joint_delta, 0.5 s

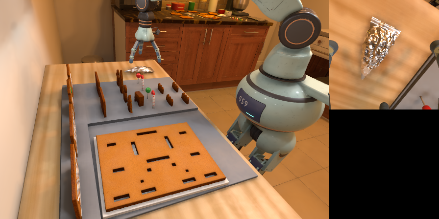R joints 48 49 78 5 49 -137, 395 -452 86, 0 0 -100, 7 100 0, 142, tips 0 -82 147, 71 41 147, -71 41 147. Torso joints 311. Base. Camera 706 514 447, -36 -75 -55, -92 37 10

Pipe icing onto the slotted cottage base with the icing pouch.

R501517488500490499500 B500500500
